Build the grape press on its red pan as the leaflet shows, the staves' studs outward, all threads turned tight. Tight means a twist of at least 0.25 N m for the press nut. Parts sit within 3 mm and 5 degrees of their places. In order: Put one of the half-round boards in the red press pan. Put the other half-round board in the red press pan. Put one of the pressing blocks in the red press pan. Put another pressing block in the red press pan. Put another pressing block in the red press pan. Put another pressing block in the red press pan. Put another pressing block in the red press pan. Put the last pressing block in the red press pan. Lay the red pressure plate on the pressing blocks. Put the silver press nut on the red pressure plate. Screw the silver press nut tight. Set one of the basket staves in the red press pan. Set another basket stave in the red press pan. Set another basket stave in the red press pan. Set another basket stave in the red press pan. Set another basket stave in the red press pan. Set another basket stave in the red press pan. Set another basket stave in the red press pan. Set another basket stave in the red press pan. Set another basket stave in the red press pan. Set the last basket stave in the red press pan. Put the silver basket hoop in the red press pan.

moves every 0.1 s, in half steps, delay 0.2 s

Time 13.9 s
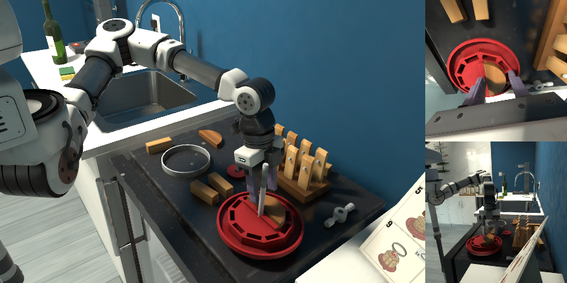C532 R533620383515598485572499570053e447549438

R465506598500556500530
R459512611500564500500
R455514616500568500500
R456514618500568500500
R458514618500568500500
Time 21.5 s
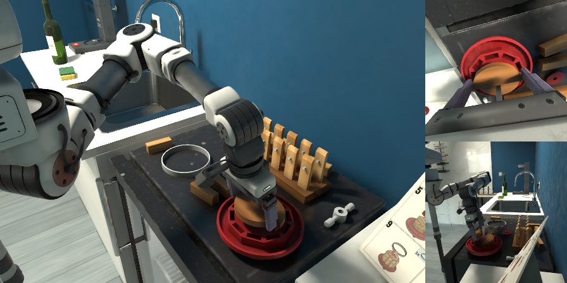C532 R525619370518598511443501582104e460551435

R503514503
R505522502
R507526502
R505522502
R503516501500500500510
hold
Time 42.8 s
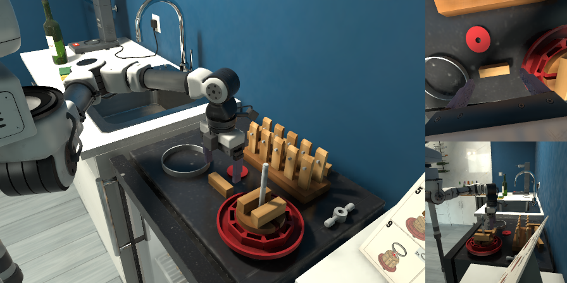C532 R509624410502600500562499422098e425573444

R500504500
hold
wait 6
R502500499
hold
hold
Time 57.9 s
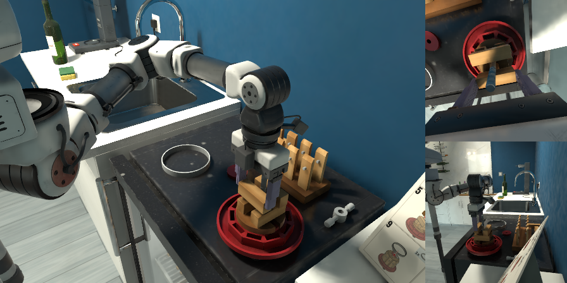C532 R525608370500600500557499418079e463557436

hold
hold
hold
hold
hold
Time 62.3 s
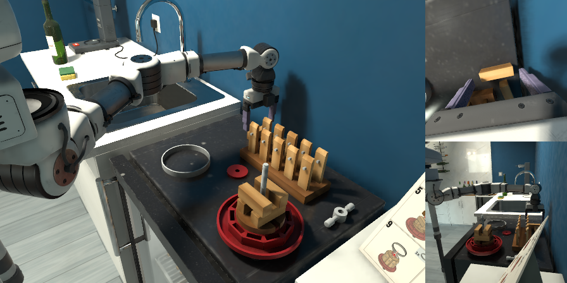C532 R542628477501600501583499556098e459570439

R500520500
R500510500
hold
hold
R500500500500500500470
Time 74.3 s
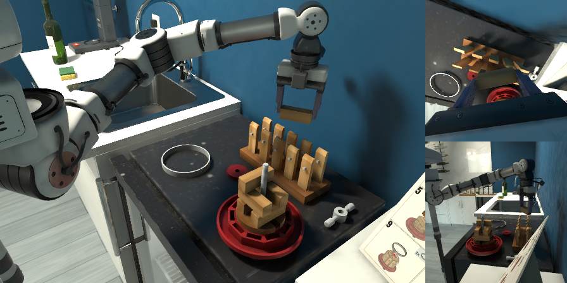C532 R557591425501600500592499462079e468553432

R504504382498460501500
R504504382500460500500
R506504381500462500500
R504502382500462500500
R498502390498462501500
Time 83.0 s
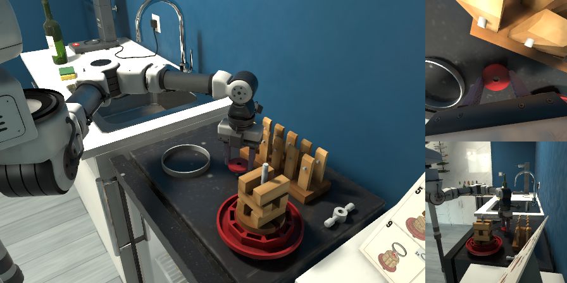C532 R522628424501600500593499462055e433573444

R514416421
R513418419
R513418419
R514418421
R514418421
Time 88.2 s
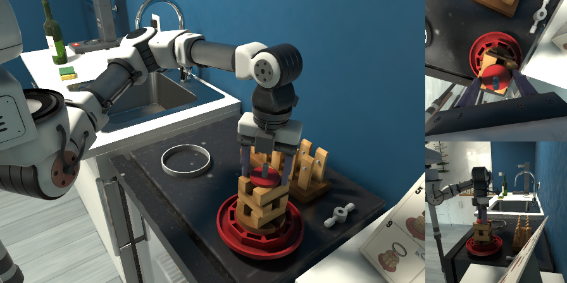C532 R530600374501600499593499462070e463553435

R553468511500516500500
R578498514502522499500
R594528519502528499500
R603542520500532500500
R607548521500534500500
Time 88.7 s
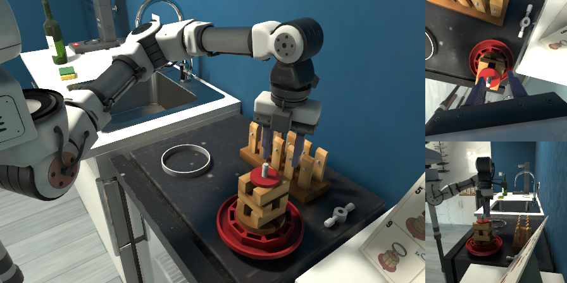C532 R539590375501600499588499453048e469550431

R607552521501534497500
R603560520501532497500
R594570519501530497500
R578584516502524499500
R560596512501518497500
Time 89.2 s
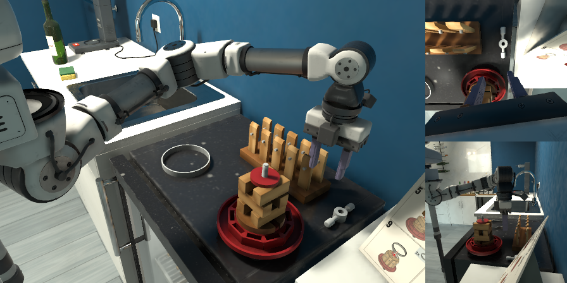C532 R563600380500600499573499432048e486558422

R537592508499512498500
R518580504
R507558502
R502536499
R500516500
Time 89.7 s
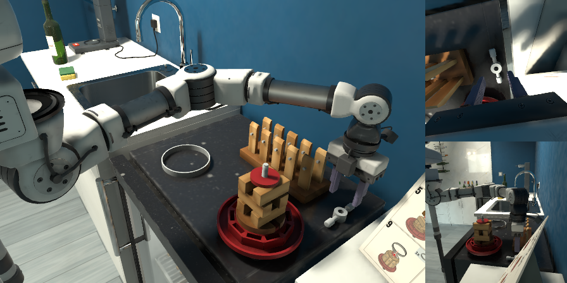C532 R579623383500600499561499421048e494569417

hold
hold
R500500500
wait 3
R500510500500502500500
R500520500
R500532500
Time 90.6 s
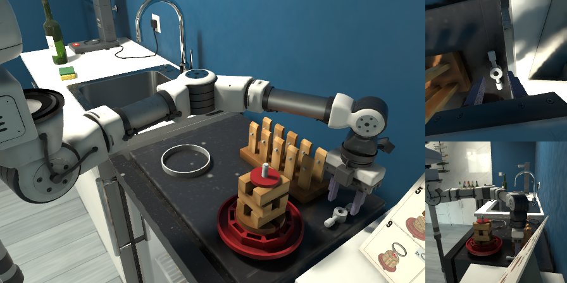C532 R579628383501600499561499421048e494572417

R500536500
R500532500502502499500
R500520500
R500510500
R500504500
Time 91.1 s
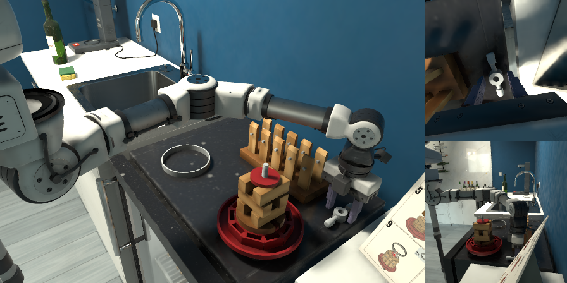C532 R579635383501600500560499420048e495575417

hold
R500500500500500500470
hold
hold
hold
hold
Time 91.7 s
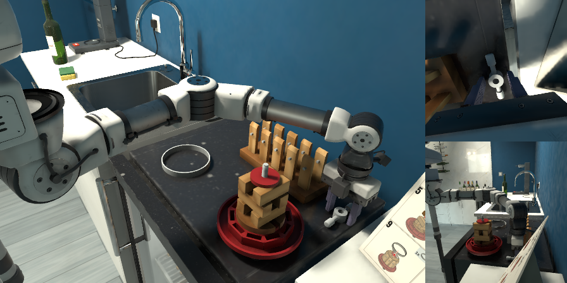C532 R579636383501600500560499420043e495576417

hold
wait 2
R500486500500496500500
R499468498500490500500
R495436498500476500500
R486410497500458500500
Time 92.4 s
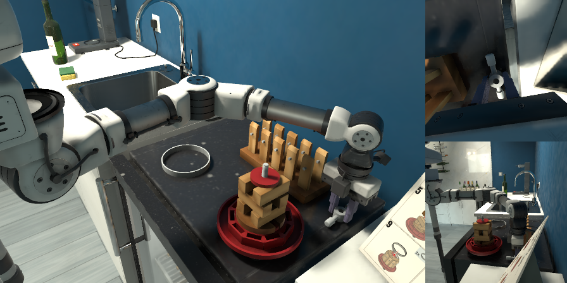C532 R579636383501600500560499420029e494575417

R468394495500440500500
R450392491500430500500
R429400485500426500500
R413412483498426501500
R401422480498426501500
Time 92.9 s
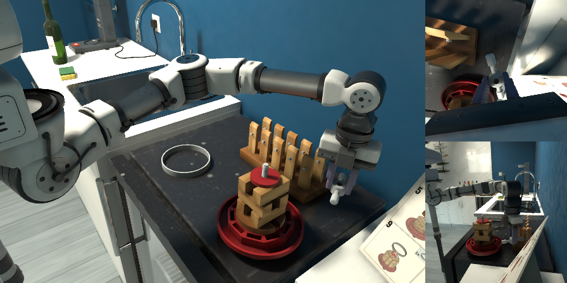C532 R573614382501600500587499450029e490564420

R397428480499426503500
R397432480499428503500
R399434479499430503500e434452522
R408440482500434500500e438456516
R420450484500442500500e443460512
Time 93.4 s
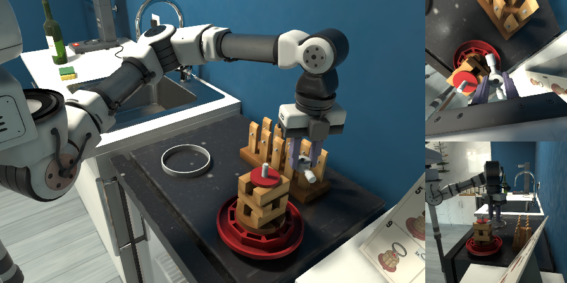C532 R547593377501600500598499519029e475550428

R438472488499452503500e454468508
R456492490499460503500
R477510496498474501500
R491516499500486500500
R500512500
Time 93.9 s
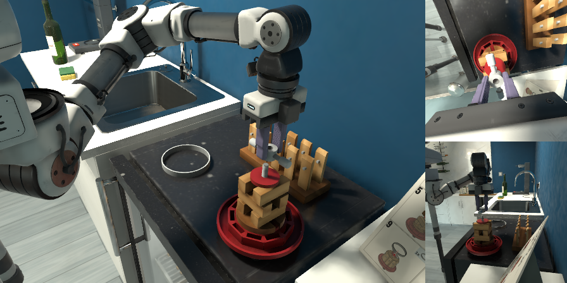C532 R531585374501600500582500557029e461541431

hold
R499500498500500500500
hold
hold
hold
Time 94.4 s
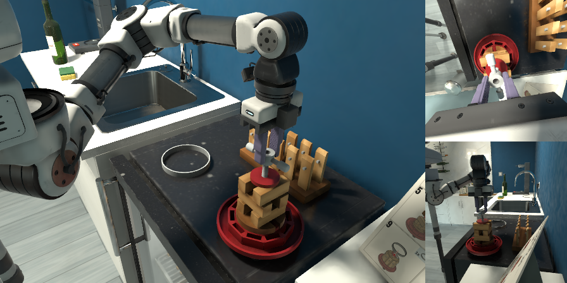C532 R530587373500600500578500562029e461541431

hold
R500500500
R501504502500502500500
R501508502
R500510500
R500510500
R500510500
R500510500
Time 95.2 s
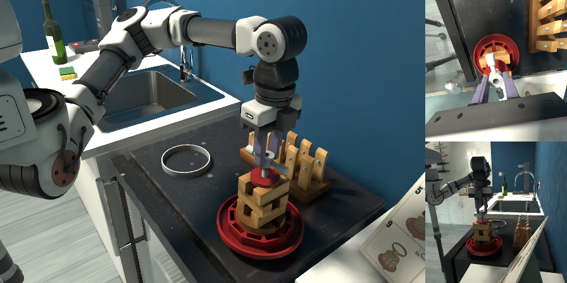C532 R530589374500600500579500562029e461542432

R500510500
R500510500
R500510500
R500510500
R500510500
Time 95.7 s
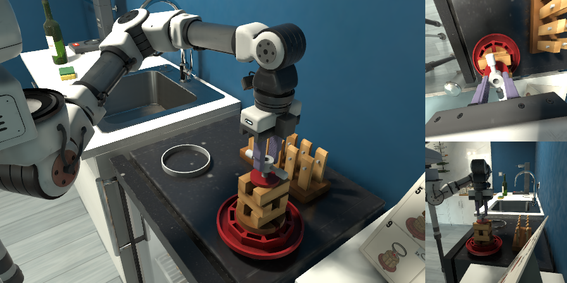C532 R530591374500600500579500562029e461543432

R500510500
R500508500
R500506500
R499504498
R500504500
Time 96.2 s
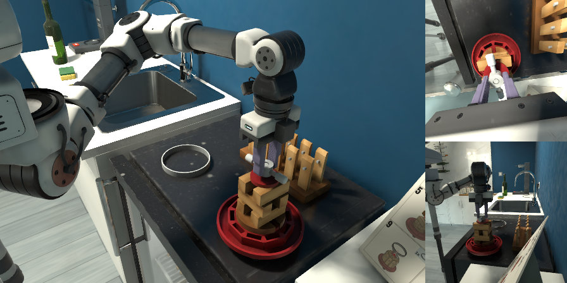C532 R530594374500600500579500562029e461544433

R500500500
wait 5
R500500500500502500500
R502500499500518500500
R502500499500540500500
R502500499500566500500
R502500499500586500500
R502502499500598500500
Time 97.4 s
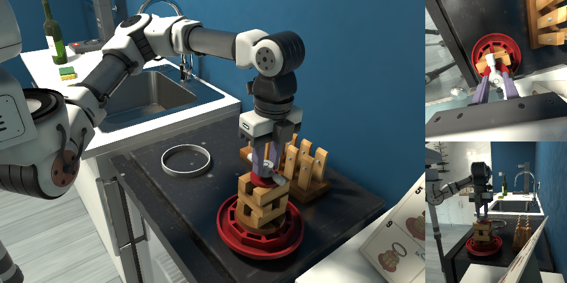C532 R530594374500600500589500546029e461545433

R502500499500600500500
R501500497500596500500
R501500497500588500500
R501500497500560500500
R502500499500528500500
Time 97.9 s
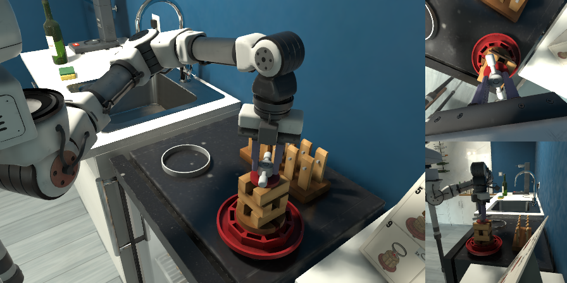C532 R530594374501600500594499466029e464554434

hold
hold
R501502497501500502540
R501502497501500502540
R501502497500500500540
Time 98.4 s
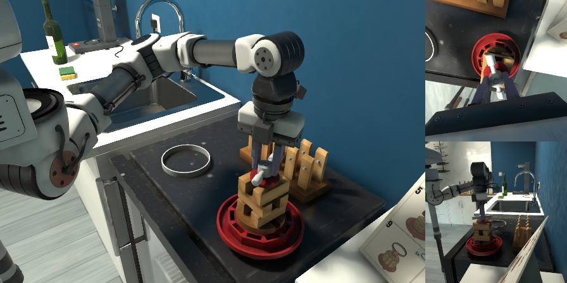C532 R530594374501600500586499449029e465557435

R502502499500500500540
R500500500500500500540
R500498500500500500540
R500500500500500500540
R500500500500500500526
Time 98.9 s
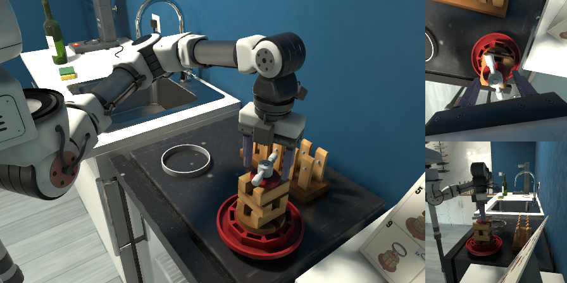C532 R530595373501600500586500448076e466557435

hold
hold
hold
R508500505e497488499
R522502513498500501500e496474495
R545504520498498501500e510474488
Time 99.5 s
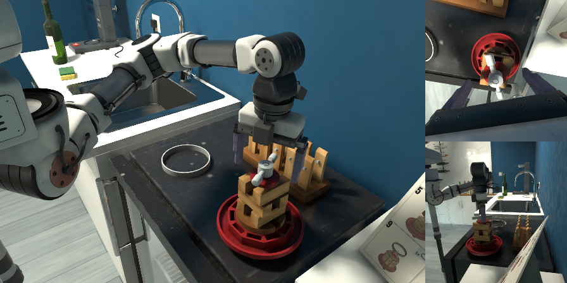C532 R530595373501600500586500448110e466557435

R571504521500496500500
R590506508500490500500
R596506489500482500500
R579506459499476498500
R553506434501472497500
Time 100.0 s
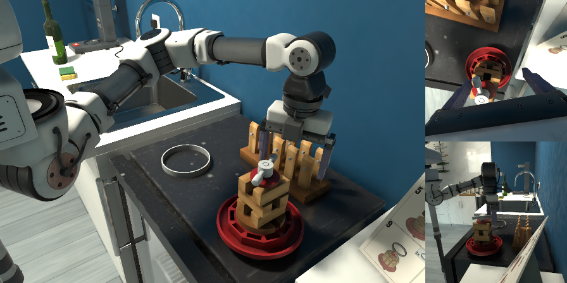C532 R543595377500600500587500451110e471553431

R511504426501470497500
R472502429500470500500
R439500454500472500500
R417500488500472500500
R417500530500472500500
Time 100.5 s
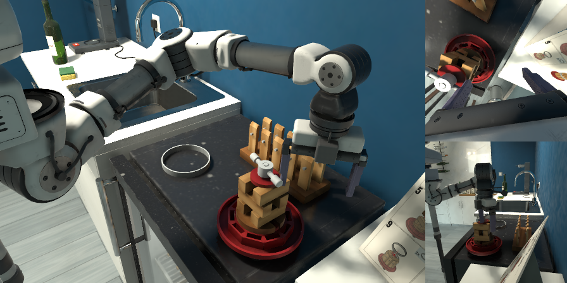C532 R551597361500600500597500476110e484550422

R428500560498472501500
R455498582498474501500
R485500595500474500500
R521500592501474502500
R551500582501474502500
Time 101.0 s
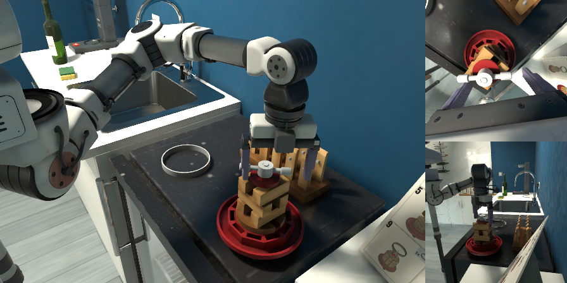C532 R534597373501600499600499500110e467548432

R574500552500474500500
R588502519502472499500
R578500480502472499500
R557500447502472499500
R516500428500472500500e544502475
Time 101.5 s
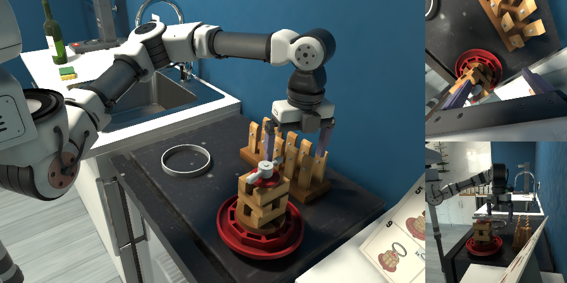C532 R548597387501600499598500522110e469549431

R478500423499470498500e519502489
R441500443499472498500e484494508
R416498469500472500500e453486523
R407498508500472500500
R412500540500474500500
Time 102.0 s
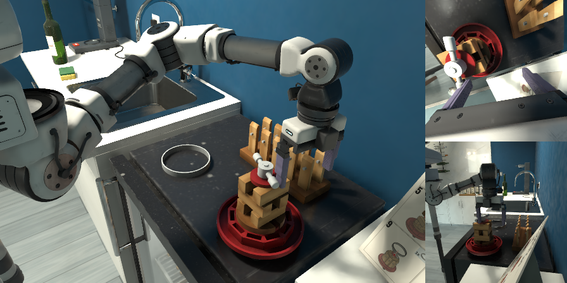C532 R549597371501600500589499545109e476548426

R433500569501476502500
R459500585499476503500
R495500591499474503500
R528500590500472500500
R557500564500472500500
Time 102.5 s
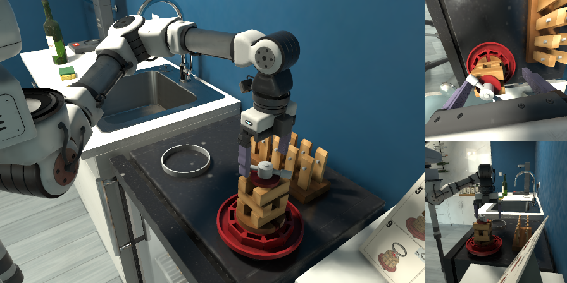C532 R531597385501600500575499567110e457547435

R576500534500472500500
R575500490500472500500
R559500453502470499500
R525500427502470499500
R489500417502470499500
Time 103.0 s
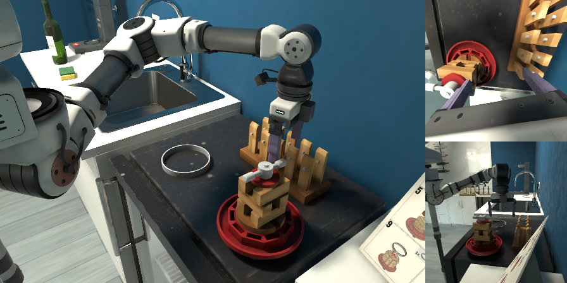C532 R546597394501600499556501583110e462547433

R450500427500472500500
R423500447500474500500e465496515
R408500482500474500500e437504527
R405500513498474501500
R417500547498474501500
